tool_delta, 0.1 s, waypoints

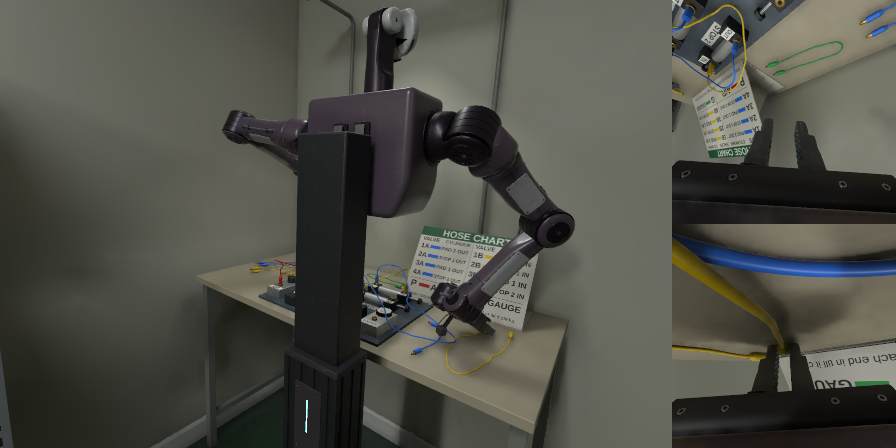R 486 474 980, 77 58 27, -33 0 94, 12. L 63 211 1373, 70 71 8, -10 -1 99, 24. Base. Camera 1339, 1 16 99, 100 -4 0

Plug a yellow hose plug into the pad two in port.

R496500498500502499488 L500501500501501501500 B500499500
